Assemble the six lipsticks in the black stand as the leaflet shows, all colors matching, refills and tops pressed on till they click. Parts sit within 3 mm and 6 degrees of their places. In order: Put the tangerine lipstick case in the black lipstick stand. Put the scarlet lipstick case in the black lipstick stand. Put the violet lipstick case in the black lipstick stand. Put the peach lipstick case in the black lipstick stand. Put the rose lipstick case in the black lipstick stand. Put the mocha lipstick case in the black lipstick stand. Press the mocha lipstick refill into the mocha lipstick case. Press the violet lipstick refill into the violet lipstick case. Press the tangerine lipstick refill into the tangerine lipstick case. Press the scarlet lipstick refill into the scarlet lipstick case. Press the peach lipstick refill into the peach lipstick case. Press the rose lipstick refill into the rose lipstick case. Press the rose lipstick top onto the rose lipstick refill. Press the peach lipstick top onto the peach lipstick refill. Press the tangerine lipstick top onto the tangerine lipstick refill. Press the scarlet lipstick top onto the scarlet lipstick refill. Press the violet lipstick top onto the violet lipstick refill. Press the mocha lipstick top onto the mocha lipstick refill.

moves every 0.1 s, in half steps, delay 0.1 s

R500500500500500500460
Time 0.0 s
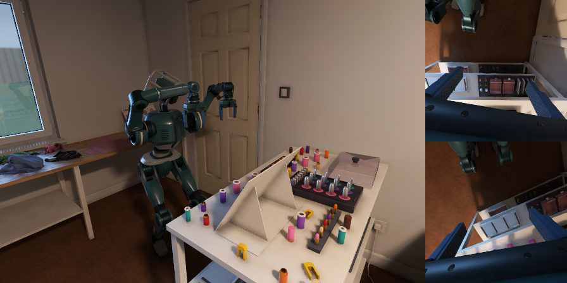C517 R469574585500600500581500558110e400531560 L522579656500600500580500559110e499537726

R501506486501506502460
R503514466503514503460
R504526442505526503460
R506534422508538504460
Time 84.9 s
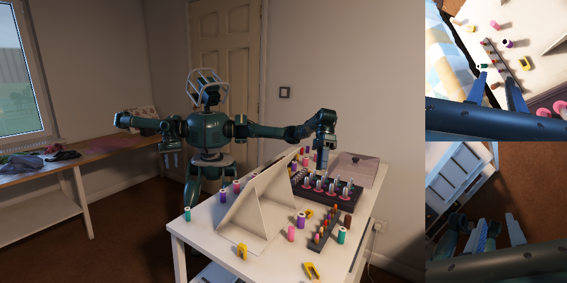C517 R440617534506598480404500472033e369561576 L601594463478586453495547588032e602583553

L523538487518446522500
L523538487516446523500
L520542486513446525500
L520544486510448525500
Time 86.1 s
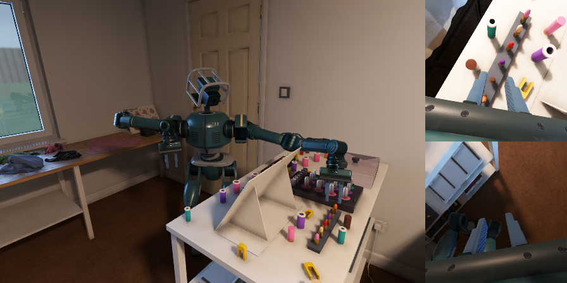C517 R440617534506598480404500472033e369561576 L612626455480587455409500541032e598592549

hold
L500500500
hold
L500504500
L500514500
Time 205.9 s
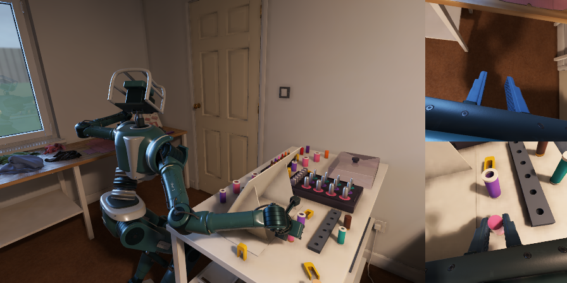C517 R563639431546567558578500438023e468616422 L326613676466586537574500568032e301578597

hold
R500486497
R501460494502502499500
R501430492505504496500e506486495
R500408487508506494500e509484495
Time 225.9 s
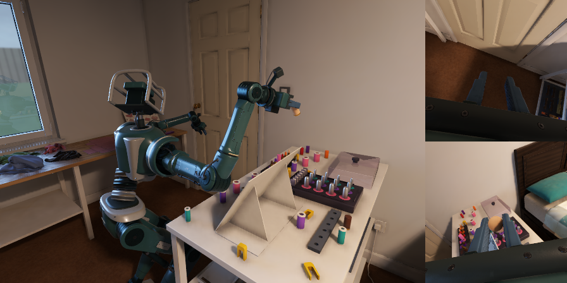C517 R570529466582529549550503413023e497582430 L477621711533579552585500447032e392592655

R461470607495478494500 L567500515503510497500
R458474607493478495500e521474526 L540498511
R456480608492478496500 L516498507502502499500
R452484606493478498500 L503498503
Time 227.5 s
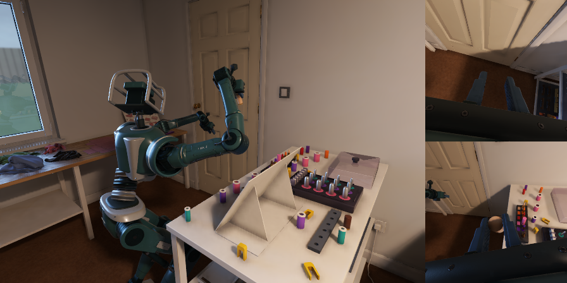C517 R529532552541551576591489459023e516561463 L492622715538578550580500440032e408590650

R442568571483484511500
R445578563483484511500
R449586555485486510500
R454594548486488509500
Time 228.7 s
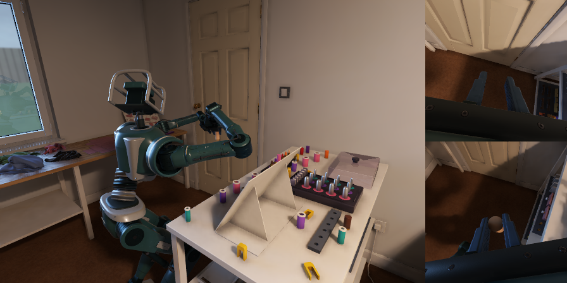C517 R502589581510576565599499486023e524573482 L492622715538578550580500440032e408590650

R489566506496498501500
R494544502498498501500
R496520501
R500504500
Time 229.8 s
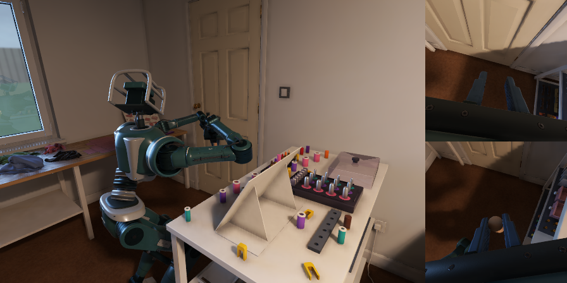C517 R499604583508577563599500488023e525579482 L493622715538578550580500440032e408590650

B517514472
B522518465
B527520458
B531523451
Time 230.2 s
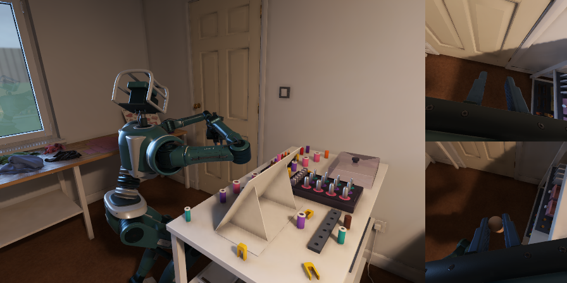C517 R505604584512577562598500480023e523578481 L509622716542578547575500434032e419590658

B535526444
B538529438
B542531434
B545533430
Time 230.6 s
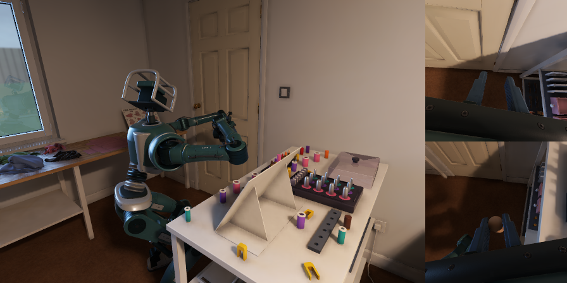C517 R518604584522577559594500465023e519578480 L542622714548578540563500423032e445590671

B547534427
B548535424
B549536423
B550536421
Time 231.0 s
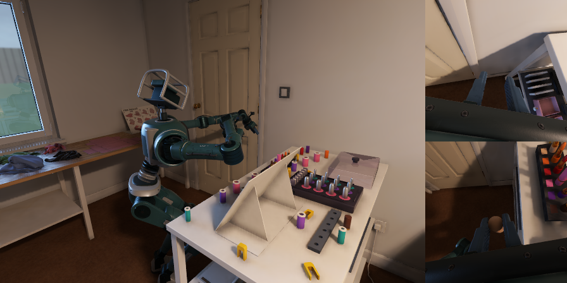C517 R535604581534577553584500446023e514578479 L586622703556578529546500411032e482590681

B550536422
B549536422
B548535425
B546534427
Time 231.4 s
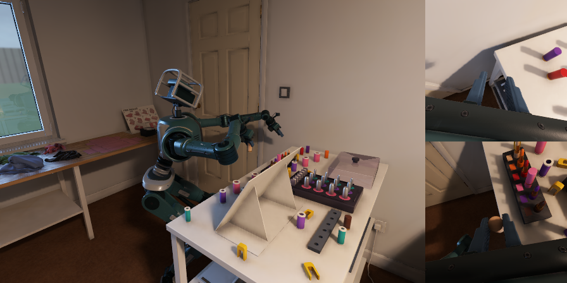C517 R551604574545577544569500428023e508579480 L629622681561578515524500403032e523590684

R500500500498500501500 B544532431
B541530435
B538528440
B534526445
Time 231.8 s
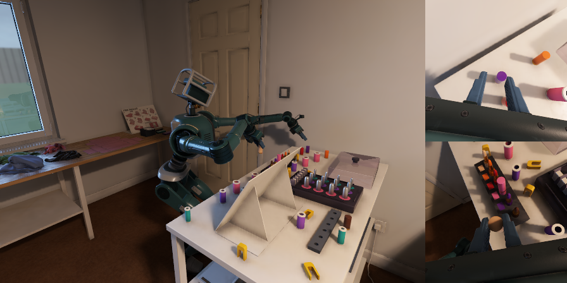C517 R565604565553578533553500415023e503578482 L663622653563578503504500400032e559590678

B530523452
B525520459
B521516467
B516512474
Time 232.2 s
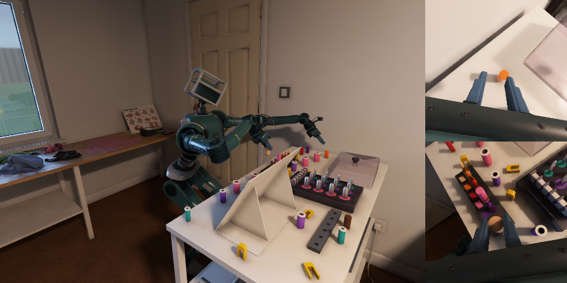C517 R573604557557578525540500408023e500578483 L683622630562578494489500401032e584590669

R499500498 B511509482
B505505490
hold
hold
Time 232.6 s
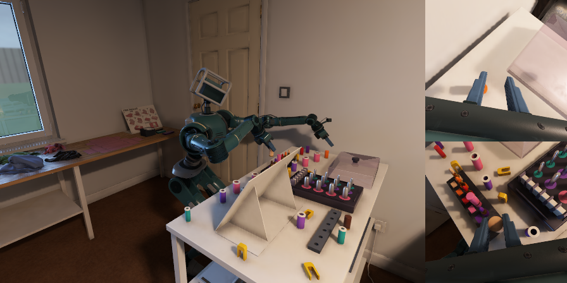C517 R576604553559578522535500406023e498578484 L690622620562578490483500401032e593590665

hold
hold
R514500517
R528498537
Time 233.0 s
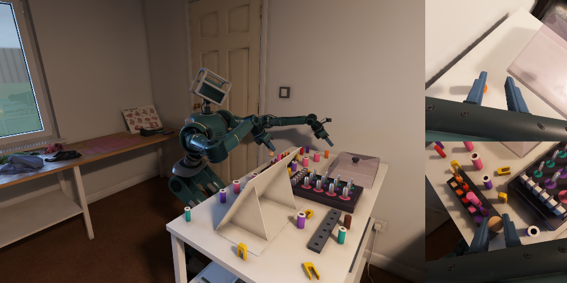C517 R575604553559578522535500406023e498578484 L689622620562578490483500401032e593590665

R545498559
R557496570
R563496577
R563496580
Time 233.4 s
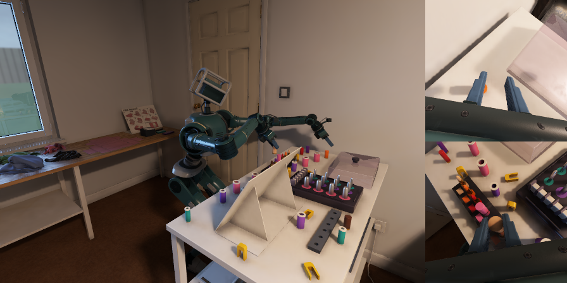C517 R584603564558578522535500406023e512577491 L689622620562578490484500401032e593590665

R563496580
R563496580e565486571
R564496579502498499500e560482577
R564496579e556486581
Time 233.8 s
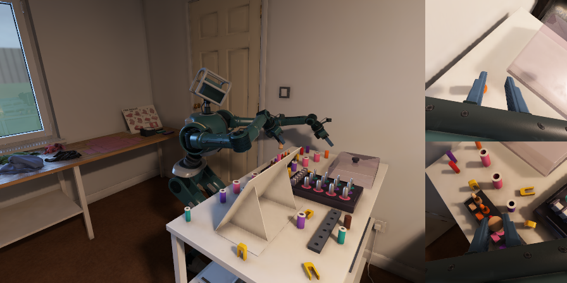C517 R598603580558578522535500406023e528574506 L689622620562578490483500401032e593590665

R564500579e551498582
R560508577
R554520567
R543532553
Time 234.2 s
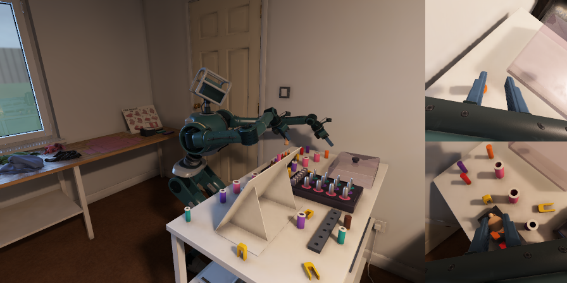C517 R611603597558578523536500407023e539573523 L689622620562578490484500401032e593590665

R524538529
R509538511
R503526500
hold
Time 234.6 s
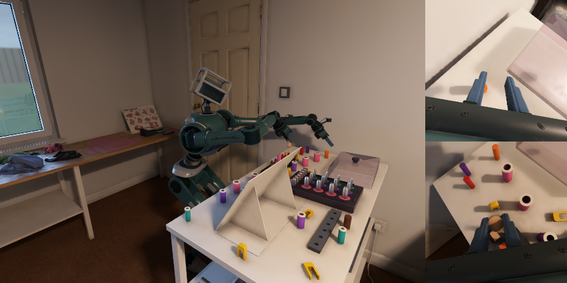C517 R617610604558578523536500407023e543576531 L689622620562578490483500401032e593590665

hold
hold
R500512500
R502524499
R502534499
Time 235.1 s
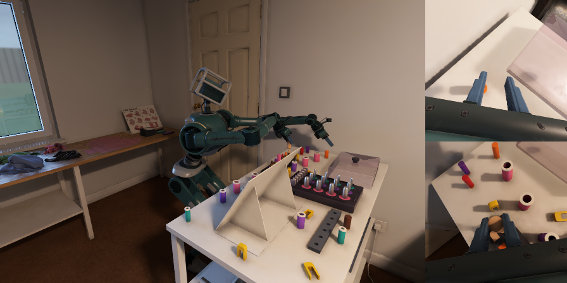C517 R617612604559578523536500407023e543577531 L689622620562578490483500401032e593590665

R502534499
R500532500
R500526500
R500520500
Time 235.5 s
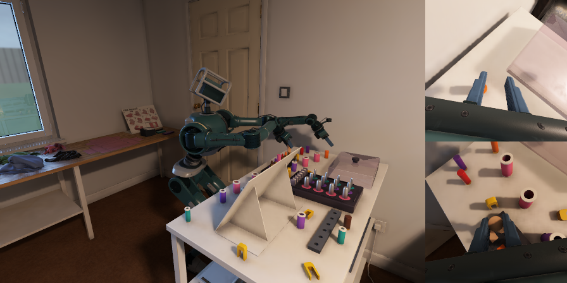C517 R618619604558578523536500407023e543581531 L689622620562578490483500401032e593590665

R499512498
R499506498
hold
hold
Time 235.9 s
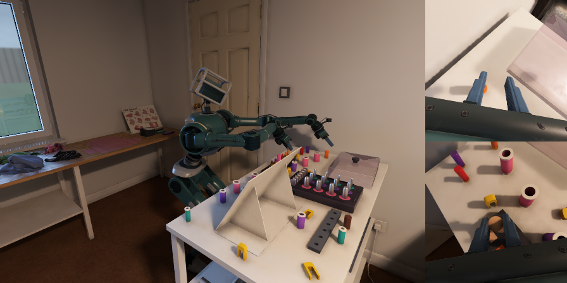C517 R617622604559578523536500407023e543583530 L689622620562578490483500401032e593590665

hold
R501500502
hold
R501502502
R500506500
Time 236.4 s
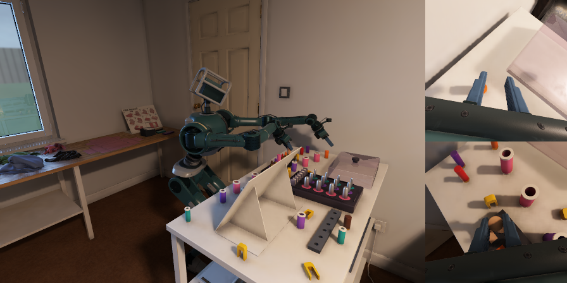C517 R618622604558578523536500407023e543583531 L689622620562578490483500401032e593590665

R500510500
R500510500
R500510500
R500510500
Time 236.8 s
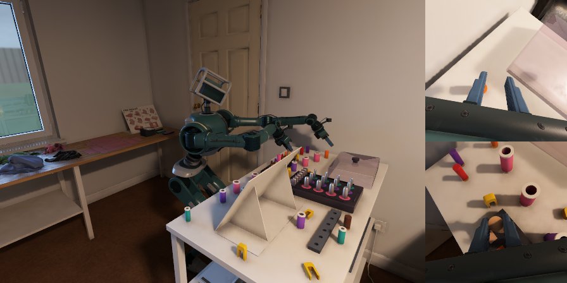C517 R618624604558578523536500407023e543584531 L689622620562578490483500401032e593590665

R500512500
R500512500
R500512500
R500516500
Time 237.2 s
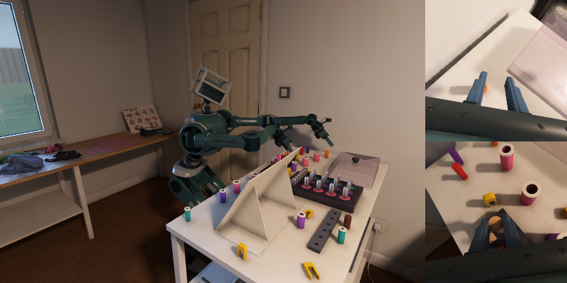C517 R618625604559577523536500407023e543584531 L689622620562578490483500401032e593590665

R500520500
R502524499
R502526499
R502502499498500501500
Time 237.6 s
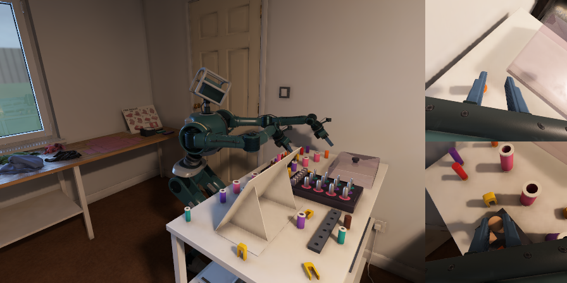C517 R618626604559577523536500407023e543585530 L689622620562578490483500401032e593590665

hold
hold
hold
hold
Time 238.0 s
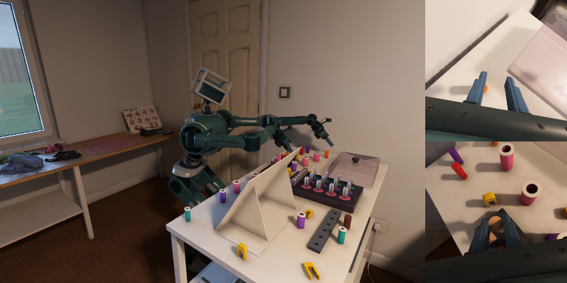C517 R618625604559577523536500407023e543585531 L689622620562578490483500401032e593590665

hold
R500502500500500500510
hold
hold
hold
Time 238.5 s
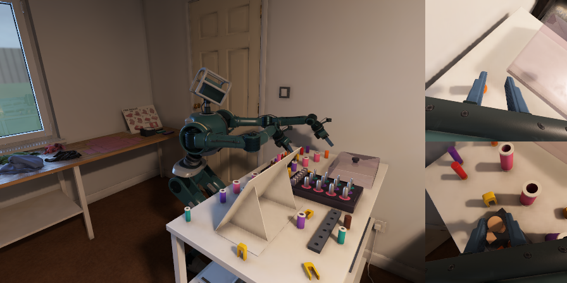C517 R618626604559578523536500407033e543585530 L689622620562578490483500401032e593590665

R500494500 L498506507
R500482500 L493518523
R500468500 L489530534500498500500
R500456500 L493538526
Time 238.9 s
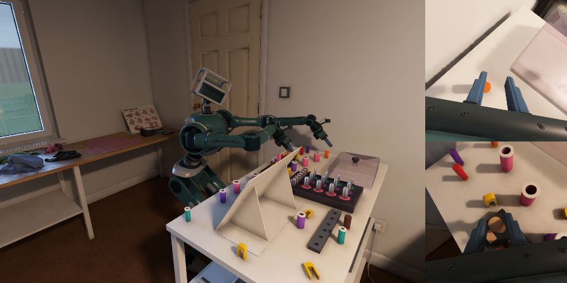C517 R618624604559578523536500407033e543584530 L689623622562578490483500401032e592591668

R500450500 L496536511
R500456500 L498520501
R501466502
L500500500
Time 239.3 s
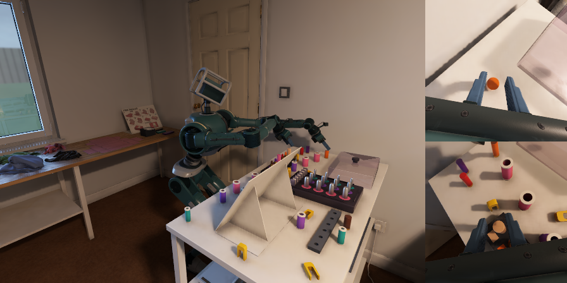C517 R618614604559577523536500407033e543579531 L688630626562578491484500401032e592595672

R500496500
hold
hold
L501510502
L503520503
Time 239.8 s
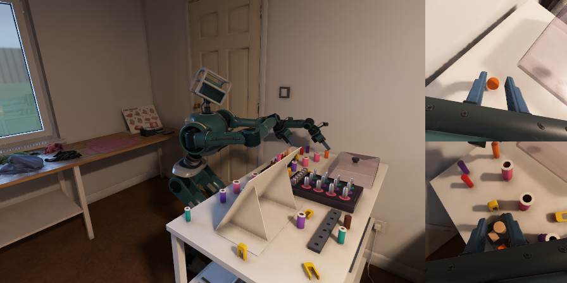C517 R618613604559577523536500407033e543578531 L688630626562578491484500401032e592595672

L503528503
L500530500
L500526500
L500522500498500501500
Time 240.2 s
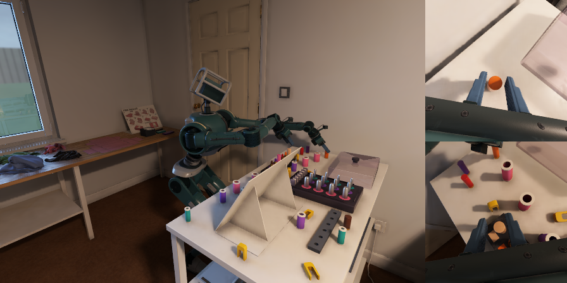C517 R618613604559577523536500407033e543578531 L688635626562578491484501401032e591597672

L500516500
L500512500
hold
hold
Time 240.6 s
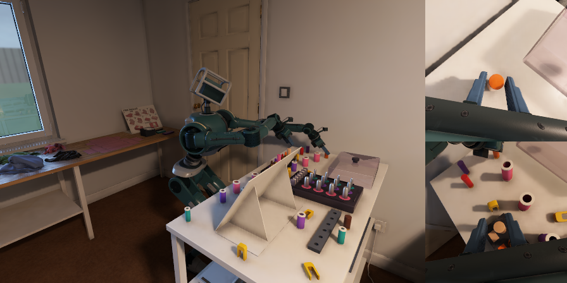C517 R618613604559577523536500407033e543578531 L688639626562578490485500401032e591599672

hold
L500498500500500500480
hold
hold
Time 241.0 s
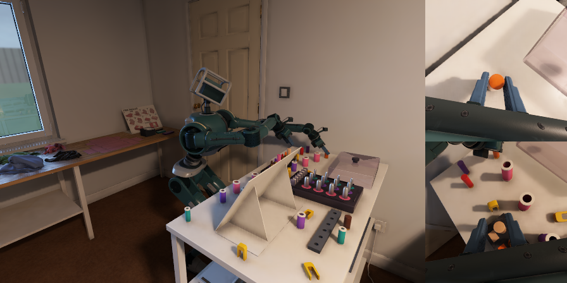C517 R618613604559577523536500407033e543578531 L688639626562578490485500401024e591599672

hold
R494498489 L499490498
R483496470 L496472498
R473494445 L481450492500504500500
